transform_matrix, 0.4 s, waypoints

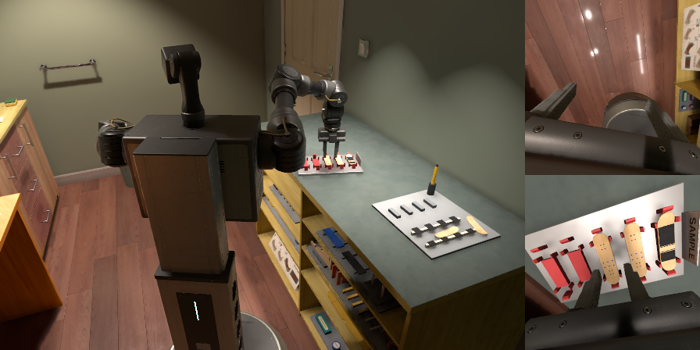R 564 -421 915, 0 0 -100, 8 -100 0, 36. L 550 313 734, 0 0 -100, 0 -100 0, 110. Camera -863 -307 1650, 85 11 -51, 11 -99 -4
right matrix: 0.997 0.076 0.003 0.564 0.076 -0.997 -0.001 -0.421 0.003 0.001 -1.000 0.915; gripper: 0.036
left matrix: 1.000 0.000 -0.001 0.550 0.000 -1.000 0.000 0.313 -0.001 0.000 -1.000 0.734; gripper: 0.110

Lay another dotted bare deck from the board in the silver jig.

right matrix: 0.979 -0.206 -0.001 0.520 -0.206 -0.979 -0.003 -0.472 0.000 0.003 -1.000 0.943
